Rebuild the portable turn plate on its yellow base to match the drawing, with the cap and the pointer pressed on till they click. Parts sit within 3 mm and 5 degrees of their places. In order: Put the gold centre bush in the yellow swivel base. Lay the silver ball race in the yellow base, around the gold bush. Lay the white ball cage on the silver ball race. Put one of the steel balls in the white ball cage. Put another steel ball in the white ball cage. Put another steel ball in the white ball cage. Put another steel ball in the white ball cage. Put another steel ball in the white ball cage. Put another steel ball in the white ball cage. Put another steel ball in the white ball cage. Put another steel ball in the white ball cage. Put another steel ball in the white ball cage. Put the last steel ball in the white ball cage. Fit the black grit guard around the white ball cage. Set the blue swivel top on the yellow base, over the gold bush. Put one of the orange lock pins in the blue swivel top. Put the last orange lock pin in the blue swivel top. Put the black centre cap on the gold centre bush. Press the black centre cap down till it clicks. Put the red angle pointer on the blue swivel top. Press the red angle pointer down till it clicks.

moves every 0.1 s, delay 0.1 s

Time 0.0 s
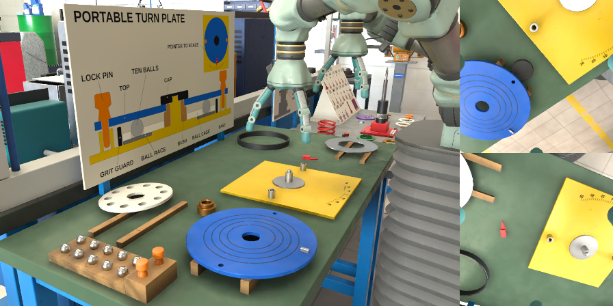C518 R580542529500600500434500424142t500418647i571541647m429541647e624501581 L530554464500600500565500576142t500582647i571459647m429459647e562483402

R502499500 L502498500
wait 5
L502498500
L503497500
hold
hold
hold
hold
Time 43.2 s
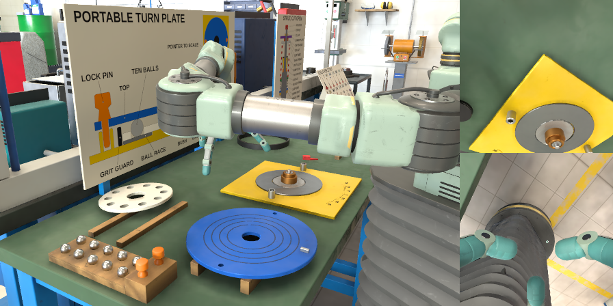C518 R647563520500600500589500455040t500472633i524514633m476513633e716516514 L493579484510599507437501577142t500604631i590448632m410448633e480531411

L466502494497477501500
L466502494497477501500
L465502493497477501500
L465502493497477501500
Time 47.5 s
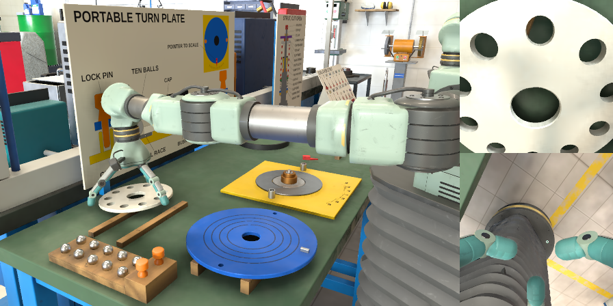C518 R647562519500600500589500455040t500472633i524514633m476513633e716516514 L441603477508600495407505463142t500604631i590448632m410448632e487540431

Li495503503m505503503
Lt500495504i495502504m505503504
Lt500495504
Lt500495503i501499499m503502503
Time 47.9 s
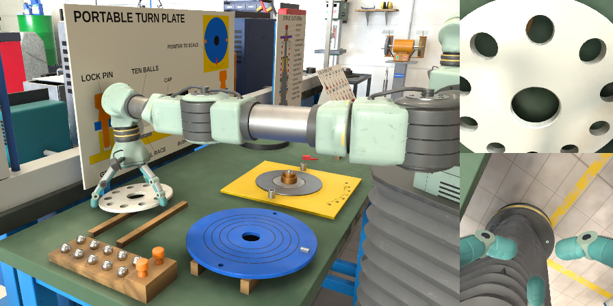C518 R647562520500600500589500455040t500472633i524514633m476513633e716516514 L441602477508600495407505463142t500596638i585451636m416451637e487540431

Lt500498501m499499499
Lt500496502i494504504m506503503
Lt500491504i487508508m513507507
Lt500487506i482511510m518511509
Li483509509
hold
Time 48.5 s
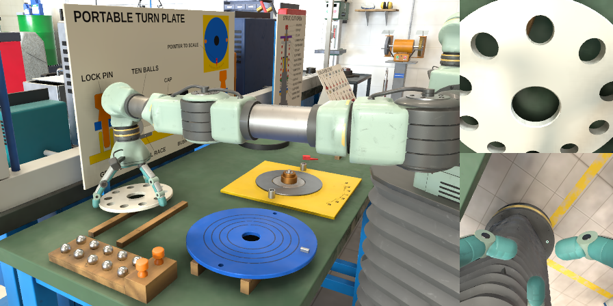C518 R647563520500600500589500455040t500472633i524514633m476513633e716516514 L441602477508600495407505463142t500594639i583452637m417452637e487540431

Li484508508
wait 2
L502495498
L502489498
L502479498
L503468499
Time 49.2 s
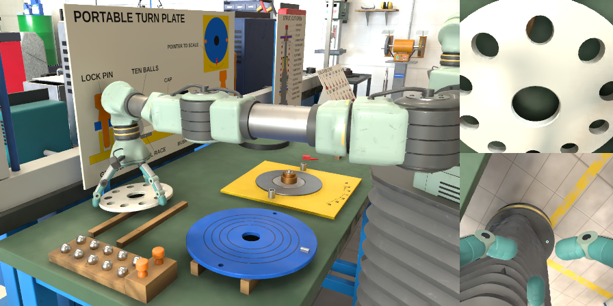C518 R646563520500600500589500455040t500472633i524514633m476513633e716516514 L441600477508600494407505463142t500594639i583452637m417453637e487539431

L512459501500502500500
L523457504501506501500
L537466507501510501500i485507507m518510509
L549480509502513500500
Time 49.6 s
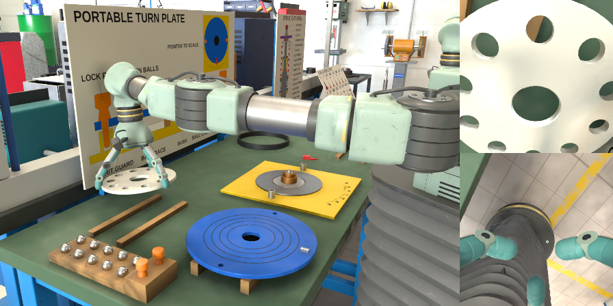C518 R646562520500600500589500455040t500472633i524514633m476513633e716516514 L446588478506600495405504468142t500594639i583452637m417453637e484532424

L558491512502516500500
L564496514502517500500e495508485
L568498515502519500500
L569498515502519500500
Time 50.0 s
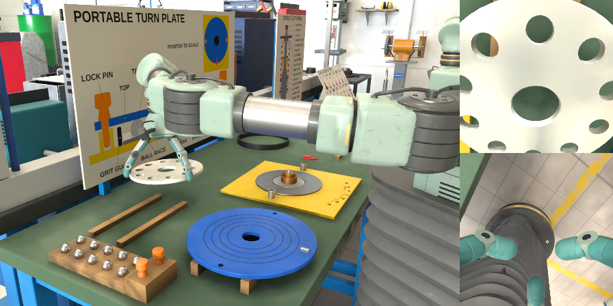C518 R646563519500600500589500455040t500472633i524514633m476513633e716516514 L462586482505600496402504483142t500594639i583452637m417453638e482532418

L569497515502519500500
L568498516502519500500
L568498516502519500500
L568498516502519500500
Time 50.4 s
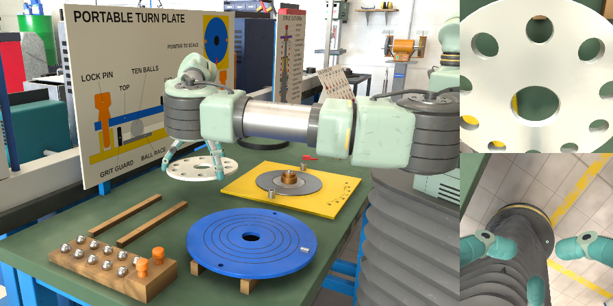C518 R647562520500600500589500455040t500472633i524514633m476513633e716516514 L484586487503600497400504504142t500594639i583452637m417453638e482535418

L568498516502519500500
L568498515502519500500
L568499515502519501500
L568498515502519501500
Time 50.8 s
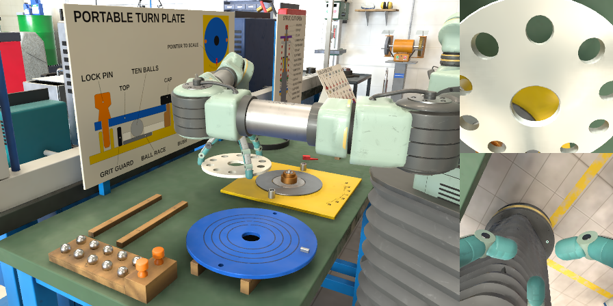C518 R647563520500600500589500455040t500472633i524514633m476513633e716516514 L505586493502600498403503525142t500594639i583452637m417453638e484536425

L568498515501519501500t499488505i486507507
L568498515501519501500
Re498500502 L561504514501518501500e524508538
L551513512501515500500e522514532
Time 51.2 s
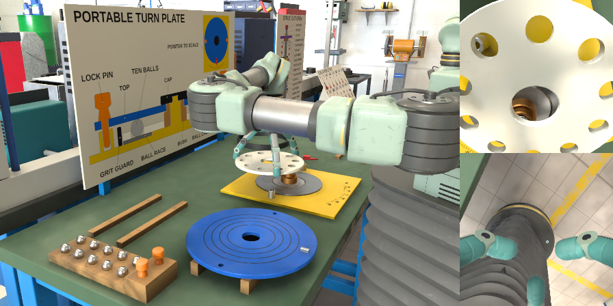C518 R647563520500600500589500455040t500472633i524514633m476513633e716516514 L527586498500600499411500545142t500593639i583452637m417452638e490536436

L535519507501510500500
L520521503
L508517500t499489505i486506507m519511509
Lt499489505
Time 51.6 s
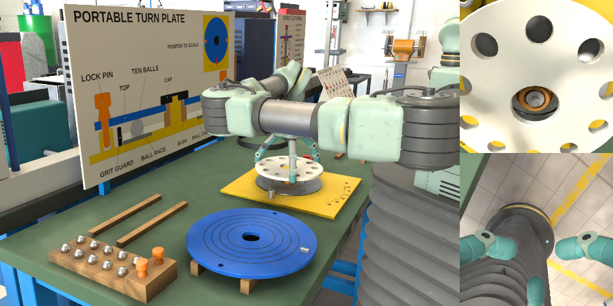C518 R647563520500600499589500455040t500472633i524514633m476513633e716516514 L538592501500600500416500555142t500593639i583452637m417452638e496540445

Lt499489505
Lt499489505
Lt499489505
Lt499489505
Lt498489505
Lt498489505
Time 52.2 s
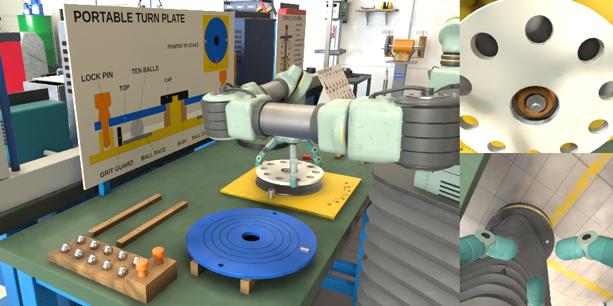C518 R647563520500600499589500455040t500472633i524514633m476513633e716516514 L539594501500600500416500555142t500593639i583451637m417452638e496542445

Lt498489505
L498498499t498489505
Lt498489505
Lt498489505
L500498498500501500500t498489505
Lt498489505
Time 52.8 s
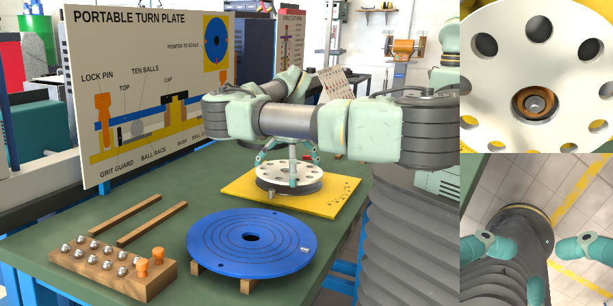C518 R647563520500600499589500455040t500472633i524514633m476513633e716516514 L538594501500600500416500555142t500593639i583451637m417452638e496542445

Lt498489505i487506507
L500499499t498489505m519512509
L500501499t498489505
L500504500501501500500t498489505i486506507
L501506499t498489505
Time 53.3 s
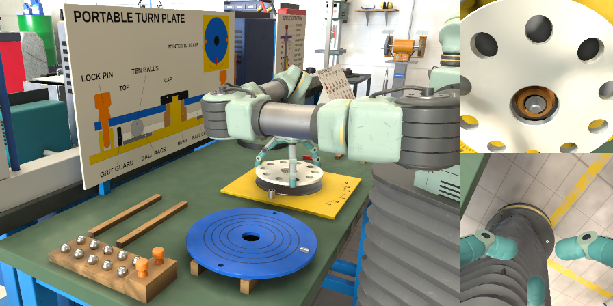C518 R647563520500600499589500455040t500472633i524514633m476513633e716516514 L539595501500600500417500556142t500593639i584451637m417452638e496542445

L500506499t498489505
L500506499t498489505
L500506499t498489505
L500506499t498489505m520512509
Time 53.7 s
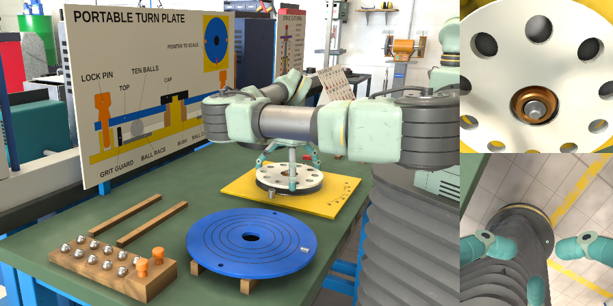C518 R647563520500600499589500455040t500472633i524514633m476513633e716516514 L539597501500600501417499556142t500593639i583451637m417452638e496544444

L500506499t498489505
L500506498t498489505
L500506498t498489505m519511509
L500506498t498489505i487506507
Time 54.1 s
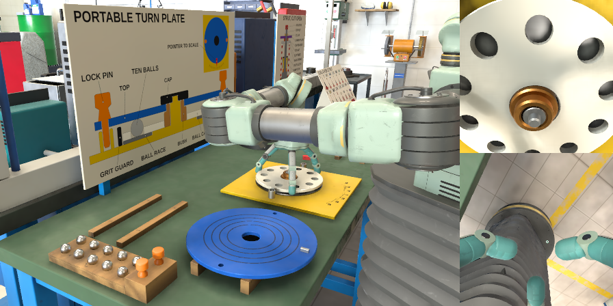C518 R647563520500600499589500455040t500472633i524514633m476513633e716516514 L539600501500600501417499556142t500593639i584451637m418452638e496546444

Lt498489505
Lt498489505
L500498499t498489505m519512509
Lt498489505
Lt498489505m520512509
Lt498489505
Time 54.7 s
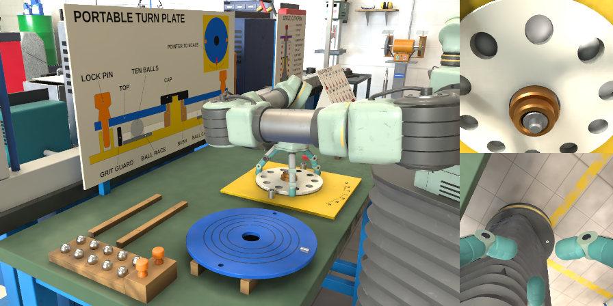C518 R647563520500600499589500455040t500472633i524514633m476513633e716516514 L539601501500600501417499556142t500593639i584451637m418452638e496546444

Lt498489505
Lt498489505m519512509
L499499499t498490504i488505506m516510508
L499499499500500499500t499496502i495502503m507504504
Lt500501500i501500500m499500500
Lt500502499i502499499m498499499
L500499498t500503498i503498498m497499498
Lt500504496i503498497m497498497
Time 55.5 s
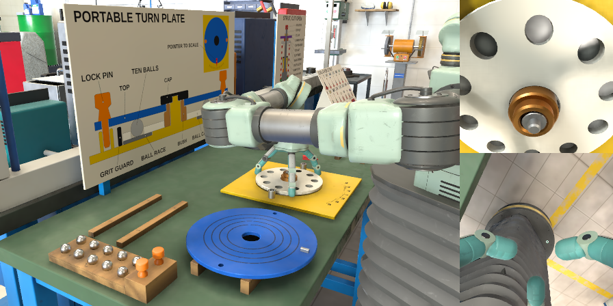C518 R647563520500600499589500455040t500472633i524514633m476513633e716516514 L539601501500600501417500556142t500595638i586450636m416451637e496546444

Lt500507493i505497496m494496495
Lt500506495i503498498m496498497
Li502499499m497499498
Lt500502499
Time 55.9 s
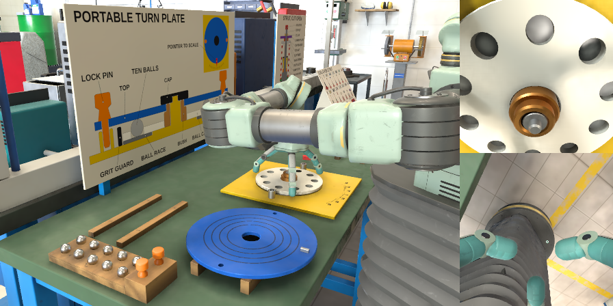C518 R647563520500600499589500455040t500472633i524514633m476513633e716516514 L539601501501600501417500556142t500603632i591448632m411449633e496546444

Lm498499499
L499493499
L499485499
L500472499
L500461499
L500452498
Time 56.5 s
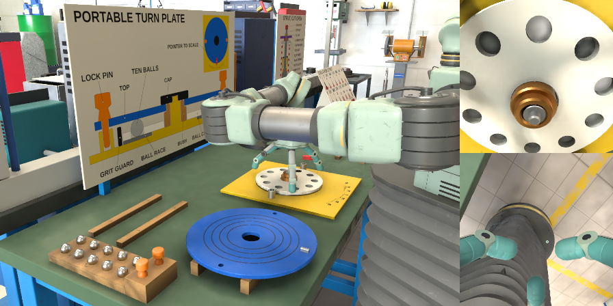C518 R647563520500600499589500455040t500472633i524514633m476513633e716516514 L539597501501600501417500556142t500604631i591448632m409448632e496544444

L500448498
L500454498
L500463499
L500477499
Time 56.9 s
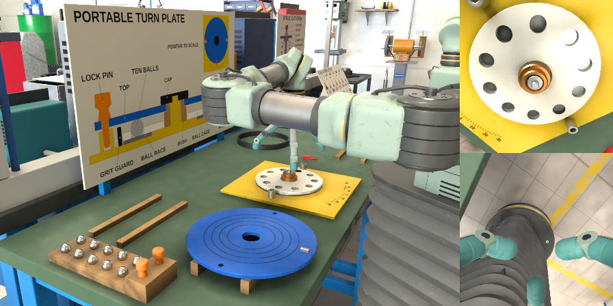C518 R647563520500600499589500455040t500472633i524514633m476513633e716516514 L539582501500600501417500556142t500604631i591448632m409448632e496533445

L500487499
hold
hold
hold
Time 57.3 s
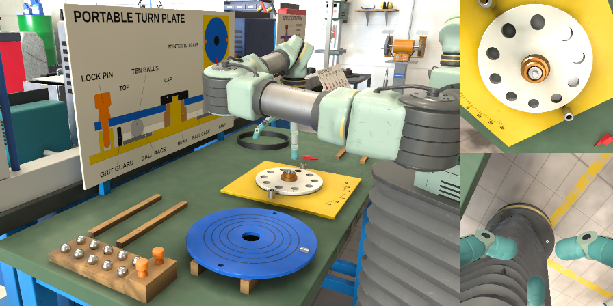C518 R647563520500600499589500455040t500472633i524514633m476513633e716516514 L539576501501600501417500556142t500604631i591448632m409448632e497529445

hold
Li499500500m501500500
Lt500495504i496503504m505503504
Lt500488510i489506509m511506509
Lt500481513i484509512m516509512
Lt500482511i484509511m515509511
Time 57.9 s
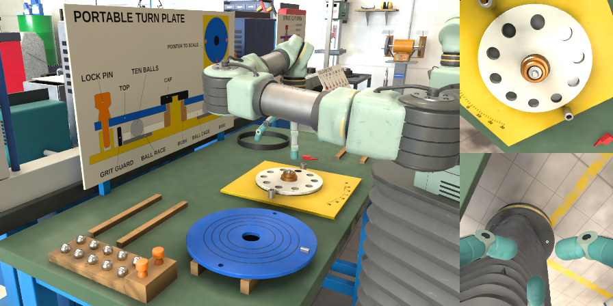C518 R647563520500600499589500455040t500472633i524514633m476513633e716516514 L539576501500600501417500556142t500592641i581453640m419453640e497529445

Lt500490506
Li495503503
hold
hold
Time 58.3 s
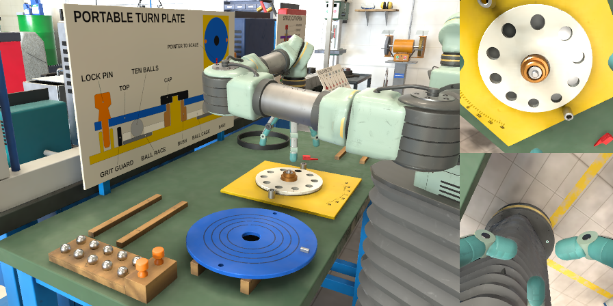C518 R647563520500600499589500455040t500472633i524514633m476513633e716516514 L539576501500600501417500556142t500582647i571459647m428459647e497529445

L494500494t500493500i494504500m506504500
L486500489t500488500i489506500m511506500
L474502480t500489500i490506500
L464503473t500492499i491505499m509505499
L455504466t500494500i491506500m509505500
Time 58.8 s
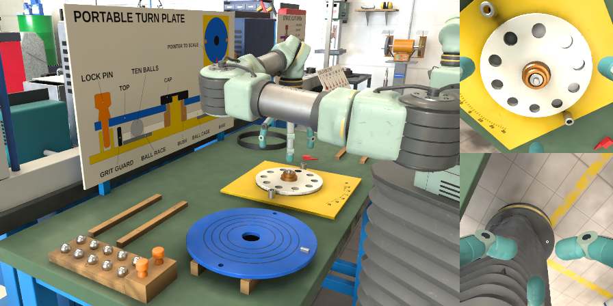C518 R647563520500600499589500455040t500472633i524514633m476513633e716516514 L535577499500600501417500556126t500571647i561464647m438465647e494530442

L448505461t500495500i490506500m510506500
L445505458t500494500i490506500m510506500
L443506457t500493500i490506500m510506500
L443506457t500492500i490506500m510506500
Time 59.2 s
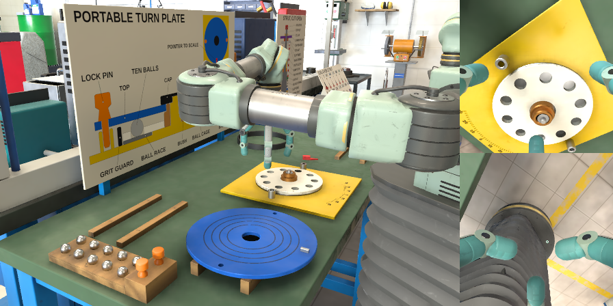C518 R647563520500600499589500455040t500472633i524514633m476513633e716516514 L520579488501600501417500556103t500564647i550471647m450471647e485530426

L442506457t500492500i490506498m510506499
L443505457t500492500i490506494m510506495
L443505457t500491500i490506490m510506490
L443505457t500491499i489506488m511506487
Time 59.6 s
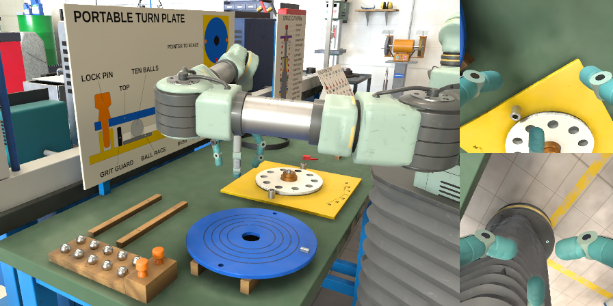C518 R647563520500600500589500455040t500472633i524514633m476513633e716516514 L501581475501600501417500556077t500554647i537479644m462478645e479531407

L443506457t500489495i490505492m510505491
L443506457t500488491i490505496m510505496
L443506457499499501500t500488488i491505499m509505499
L443506457t500488490i495503499m505503499
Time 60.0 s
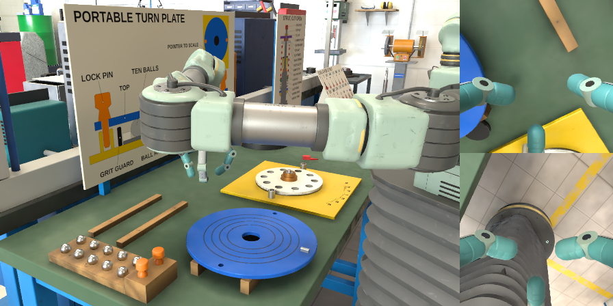C518 R647562519500600500589500455040t500472633i524514633m476513633e716516514 L480583460501600501417500556045t500537640i523487633m477486633e477532387

L443505457t500491495i496503500m504503500
L443505457t500493499
L443505457t500495500m502501500
L443506458t500496500
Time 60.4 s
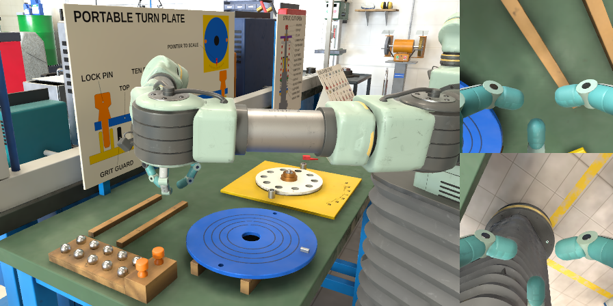C518 R646562519500600500589500455040t500472633i524514633m476513633e716516514 L464585448501600500417501556030t500527633i518490633m481489633e477532379

L443506458t500497499i499500499
L443506457t500496499i496502498m504502498
L444505458t500497500i500500499m500501500
L448506460t500499500i498501499m502501499
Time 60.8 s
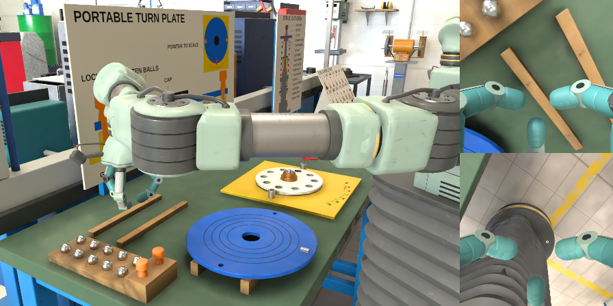C518 R646562519500600500589500455040t500472633i524514633m476513633e716516514 L443588433501600500417501556023t500521632i516491632m484490632e478533372

L454506464t500500501i502499501m499499501
L465508472
L476509481
L487507490m499500500
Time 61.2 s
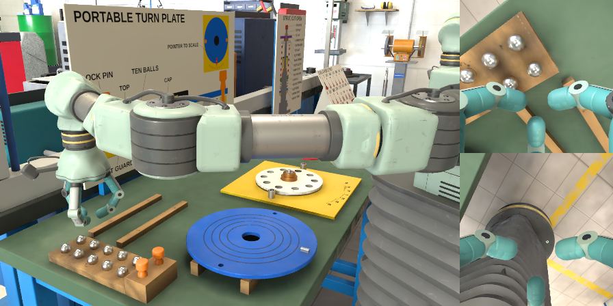C518 R646562519500600500589500455040t500472633i524514633m476513633e716516514 L429590423501600500417501556023t500521633i517490632m484490633e478534373

Lt500499499
L499500498
hold
hold
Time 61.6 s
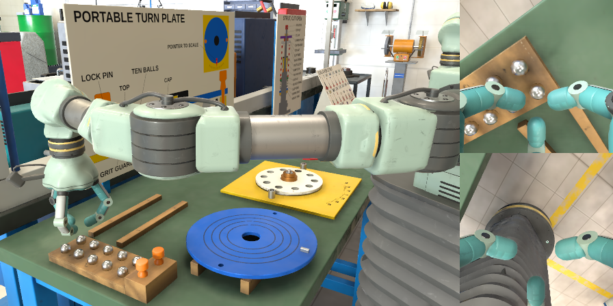C518 R646562519500600500589500455040t500472633i524514633m476513633e716516514 L425592421500600500417500556024t500520632i517490633m483490633e478534374

hold
hold
L503498501
hold
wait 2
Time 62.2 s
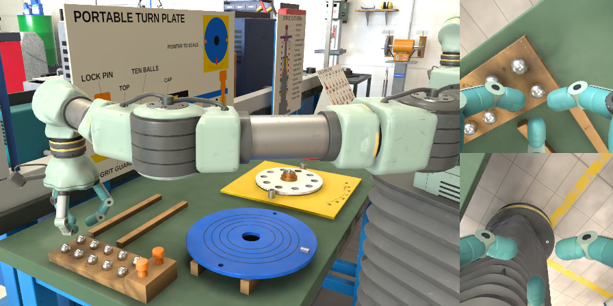C518 R646562519500600500589500455040t500472633i524514633m476513633e715516514 L426592421500600500417500556024t500520632i517490633m483490633e478534373

hold
L502503499
L502508499
L501515500
L501519500
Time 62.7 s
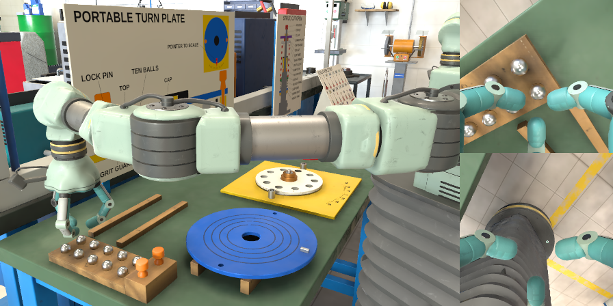C518 R646562519500600500589500455040t500472633i524514633m476513633e715516514 L426595421500600500417500556024t500520632i517490633m483490633e478535373

L501519500
L501515500
L501509500
hold
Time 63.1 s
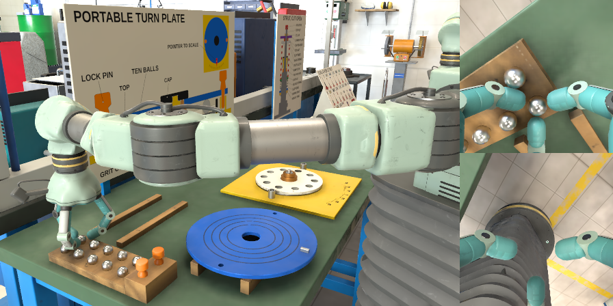C518 R646562519500600500589500455040t500472633i524514633m476513633e715516514 L426600421500600500417500556024t500520632i517490633m483490633e478537374

hold
Lt500496500i496502500m504502500
Lt500495500
L501498499i496503500m504502500
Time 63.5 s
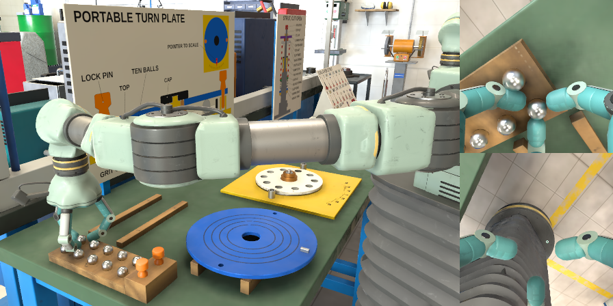C518 R646562519500600500589500455040t500472633i524514633m476513633e716516514 L426601421500600500417500556018t500517632i515491633m485491633e478537374

Lt500496500i496503500m504503500
Lt500501500i498501500m500500499
Lt500499499i497501498m503502498
Lt500497497i495503496m506503496
Lt500495497i493504495m508504495
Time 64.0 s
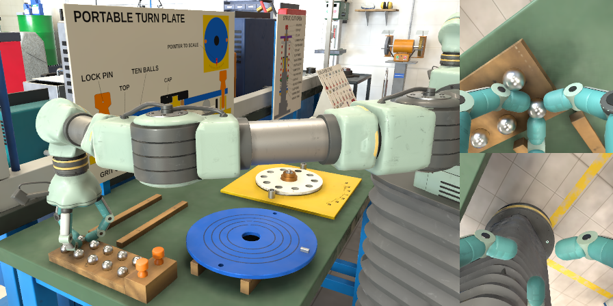C518 R646562519500600500589500455040t500472633i524514633m476513633e716516514 L426601421500600500417500556016t500516633i513492633m486492633e478537374

Lt500495497
Li494503496
hold
hold
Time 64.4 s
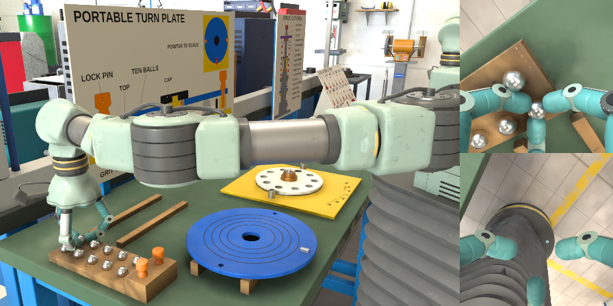C518 R646562519500600500589500455040t500472633i524514633m476513633e716516514 L426601421500600500417500556014t500515632i512493632m487492632e478537374

L501492499
L502483500
L505471502
L511464506
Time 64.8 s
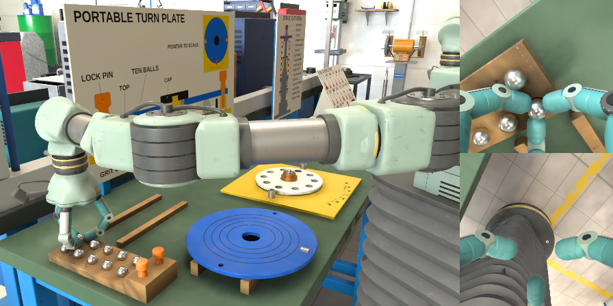C518 R646562519500600500589500455040t500472633i524514633m476513633e715516514 L426598421500600500417500556014t500515632i512493632m487492632e478536373

L526469516500501500500t500498498i496502497m504503497
L542479527
L554490535
L559495539t500497499
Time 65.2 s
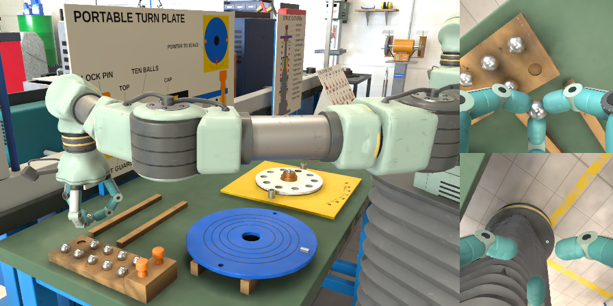C518 R646562519500600500589500455040t500472633i524514633m476513633e715516514 L432590425500600500417500556014t500516632i513493632m487493632e478534372

L561498540
L561498541t500496498m505503497
L561498541i495503497m506503497
L561498540t500495497m507504496
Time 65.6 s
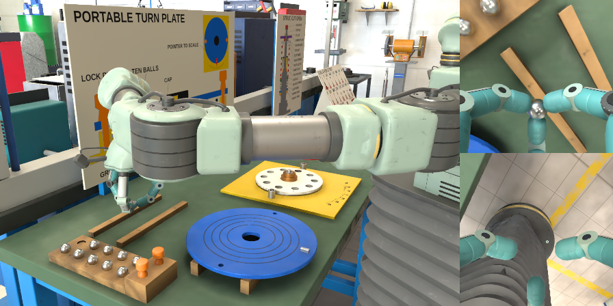C518 R646562519500600500589500455040t500472633i524514633m476513633e715516514 L453589440500600500417500556014t500516632i513493632m486493632e478535374

L562499540
L562498540m506504496e497500534
L562499540i494503496e498499538
L561498540
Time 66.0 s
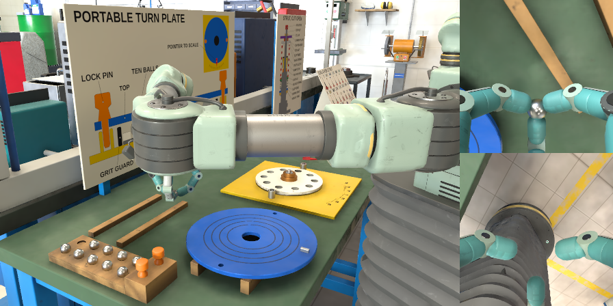C518 R646562519500600500589500455040t500472633i524514633m476513633e715516514 L470589451500600500417500556014t500516632i513493632m487493632e477535381

L561499539
L561498539
L561499540
L561499540
